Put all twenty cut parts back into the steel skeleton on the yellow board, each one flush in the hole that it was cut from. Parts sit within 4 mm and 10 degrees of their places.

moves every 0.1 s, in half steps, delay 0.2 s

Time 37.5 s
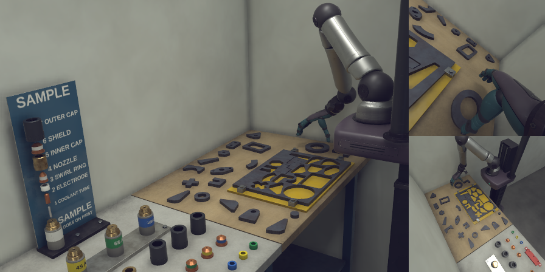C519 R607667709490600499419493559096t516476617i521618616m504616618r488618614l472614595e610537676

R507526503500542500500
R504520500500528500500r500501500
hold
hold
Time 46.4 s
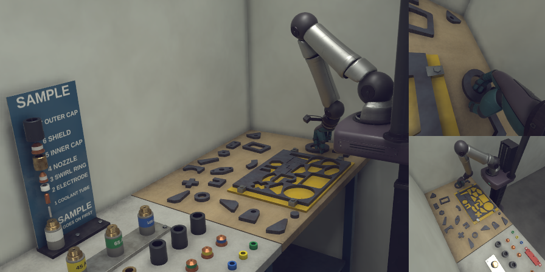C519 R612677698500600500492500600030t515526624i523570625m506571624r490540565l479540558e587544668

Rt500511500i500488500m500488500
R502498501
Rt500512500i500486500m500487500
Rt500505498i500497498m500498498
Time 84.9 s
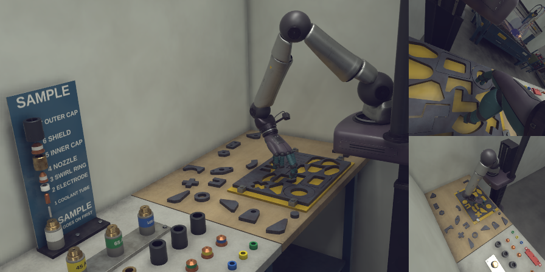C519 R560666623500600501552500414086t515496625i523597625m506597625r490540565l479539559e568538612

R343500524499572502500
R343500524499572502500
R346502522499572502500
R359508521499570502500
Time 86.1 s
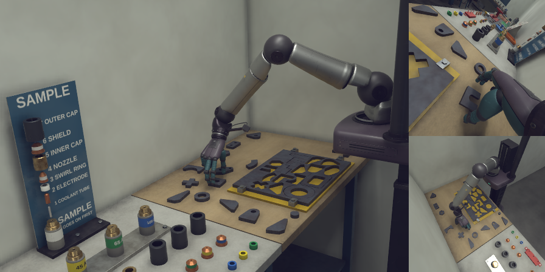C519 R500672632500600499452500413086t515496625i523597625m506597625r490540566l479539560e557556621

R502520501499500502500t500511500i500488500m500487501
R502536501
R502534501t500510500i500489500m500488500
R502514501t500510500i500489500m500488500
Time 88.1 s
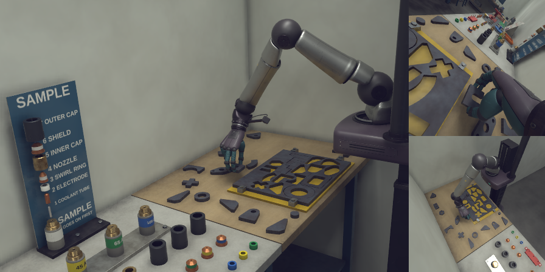C519 R520666639499600499447499415048t515513624i524576625m506576625r490540558l479540552e564545624

R624502541501508498500
R612506538501508498500t502526495i499488498m499487496r500501499
R584514528r500501499
R553522518501504498500
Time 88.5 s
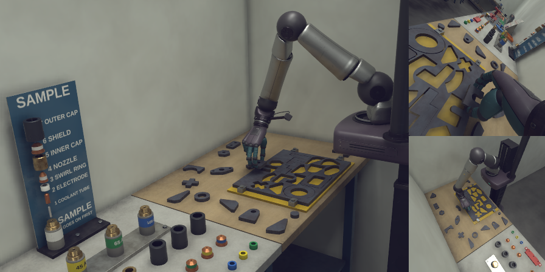C519 R542667646499600500443500418048t515513624i524576625m507576626r490541557l478541551e569539630

R527520508
Rt501528495i498486498m500486496r500501500
hold
hold
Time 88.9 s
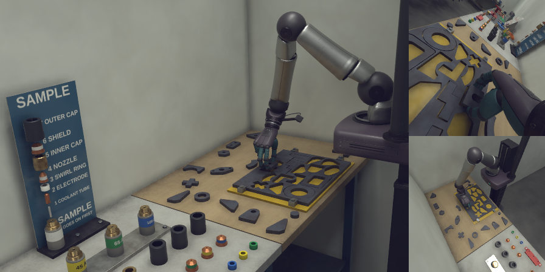C519 R550670649500600500441500419048t516513624i524576625m506576626r490542556l478542551e570540635

R500504500
R498510499501502498500
R500512500t502527495i499487497m499486496
R500510500
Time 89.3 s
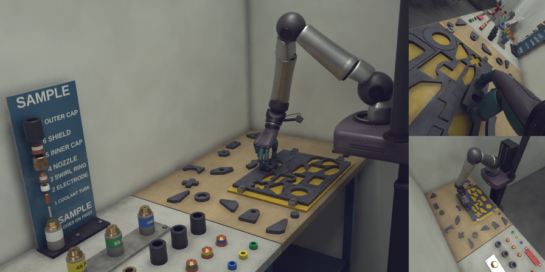C519 R550671649500600501441501419048t515513625i523576626m507576626r490543556l478542551e569540635

R502504501502500501500
Rt502528494
Rt502530493i499486497
Rt502531493m500486496
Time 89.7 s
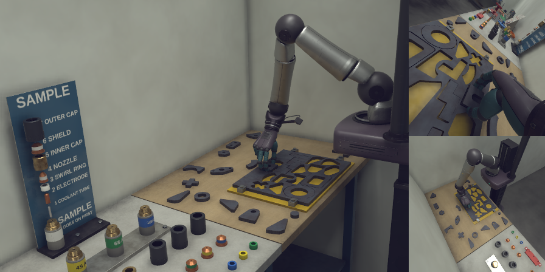C519 R550672649501600501440501420048t515512625i523576625m506576625r490543556l478542551e568542635

Rm500485496
hold
Rt501516498i499493499m499492498
Rt500500499i499500500m499500500
Rt500498500i500502500m500502500
Rt500497500i500504500m500504500
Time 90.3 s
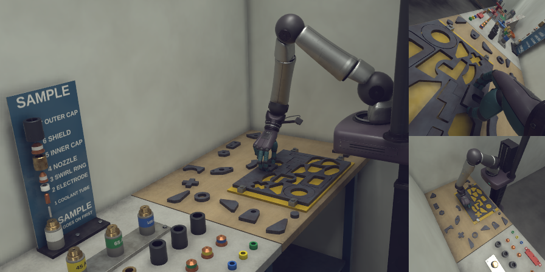C519 R550672649501600501440501420049t515512624i524576625m507576625r490543556l478542551e568542635

R499490502t500492500i500512500m500512500r500499502l500499501
R497474507t500487500i500521500m500523500r500498504l501497503
R484464526500504500500t500490500i500518499m500519499r500499503l500498505
R462464556500514500500t500495500i500508499m500508499r500499506
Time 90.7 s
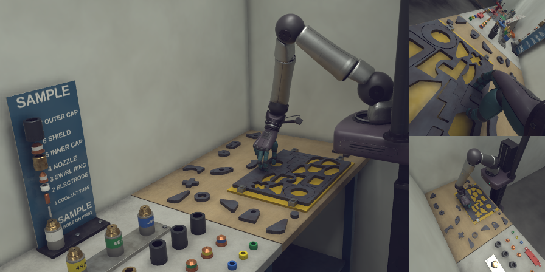C519 R550672649501600501440502420058t515507624i523581626m506580625r490543557l478541551e568542635

R440476584499526502500i500500499m500499500l500500502
R426488604499536502500t500501500i500498500r500499505l501500502
R421496611497542501500r500500502
R420498615497546501500r500500502l500500502
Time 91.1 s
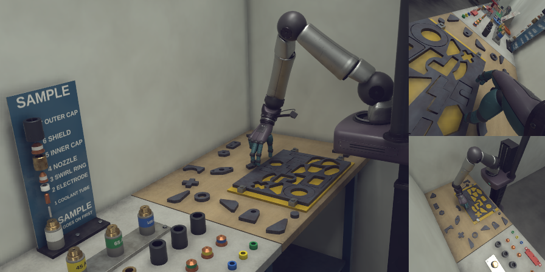C519 R544667657501600501435502424084t515498624i524596625m506597625r490541563l478539556e570540636

R420498615499548502500l500500502
R418498614501548503500
R418498614501548503500l500500502
R418498614501548503500
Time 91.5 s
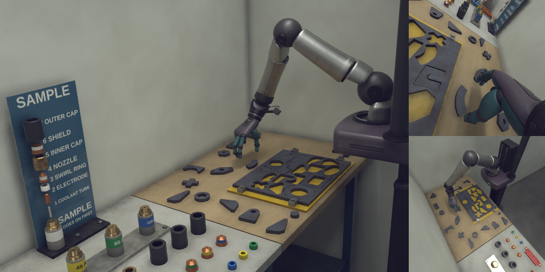C519 R530666676501600500418501443082t515499624i523595625m506596625r490540566l479539558e567547642

R422504609501546503500
R427512601501546503500
R443524581501540503500
R464534550500532504500
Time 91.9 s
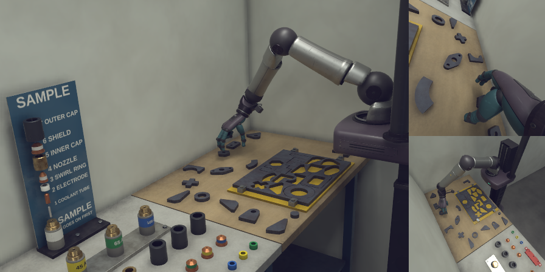C519 R516666695500600499405500468082t515499624i523595625m506596625r490540566l478539560e565555648

R484534526501520503500
hold
R501508503502504501500
hold
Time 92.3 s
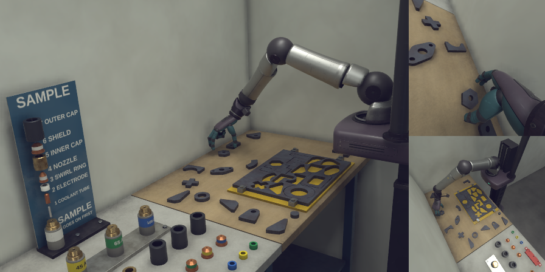C519 R508671706499600499401499487082t515499624i523595625m506596625r490540566l478539560e563563652

hold
hold
R503518499t500512500i500486500m500488500
R503534499
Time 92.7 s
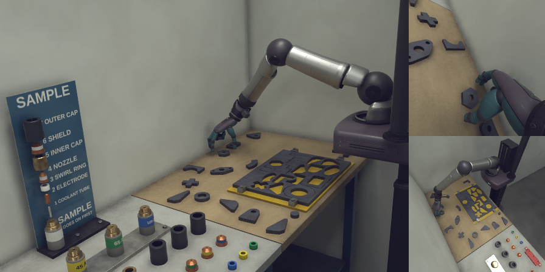C519 R508673707499600500401499489082t515499624i523595625m506596625r490540566l478539560e563564652

R503532499500502500500t500512500i500487500m500488500
Rt500511500i500488500m500488500
Rt500511500i500490500m500488500
Rt500510500i500501500m500495500
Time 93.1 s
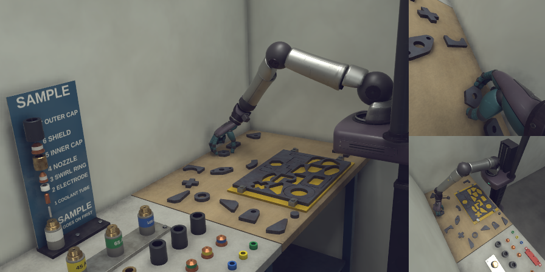C519 R508677706499600500401499489055t515511624i524580625m506582625r490540566l478539560e562567653

Rt500504499i500498500m500498499
Rt501518497i499491499m500492498r500500498l501500498
Rt502529493i498482497m500484495r500500497
R503494499t503534490i498482496m499483494l501500497
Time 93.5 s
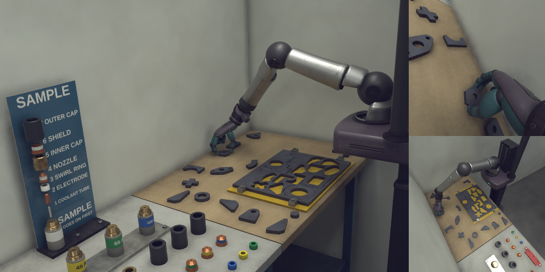C519 R508677706499600500401499490047t515516625i524578625m506578626r490540566l478539560e562567653

R503478499t503536489i498480495m499481494r500500497l501500497
R507458494r500500497
R525440480499508502500r500500497l500500498
R550434459500516500500t503535490r500500497l500500498
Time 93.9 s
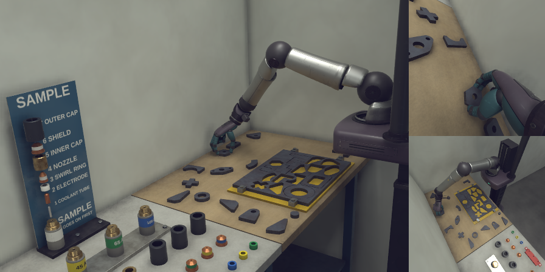C519 R508676706499600500401499490044t515517624i523575625m506576625r490540562l479539556e562566653

R577450437500528500500t503533491i499482496m500483495l500500498
R596472421501536498500t502531491i499483496m500484495r500501497l500501498
R606492412499540497500t502529493i499484497m500485496l500501498e525424439
R609498411499542497500t502527493i499485497m499486496e522436438
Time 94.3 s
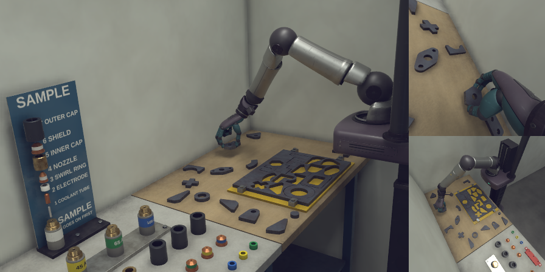C519 R514667701498600500400498498044t515516624i523575625m506575625r491540559l479539554e565553647

R609500411499542497500t502527494r499501498l500501499e519448434
R609498411499542497500t502526494i499486497m499487496l500501499e514456430
R609500411499542497500r499501499e510466424
R608498413499542497500r500502499l500501499e505476420
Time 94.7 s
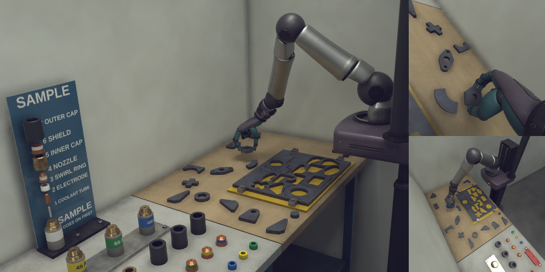C519 R534666684499600500403499525045t515516624i524575625m506576625r490541557l479541552e569541636

R602502417499542497500t502527494i498485497m500486496e499488418
R592506426499538497500t502528493
R570516445499532497500
R546524468501524498500t502529493i499484497m499485496
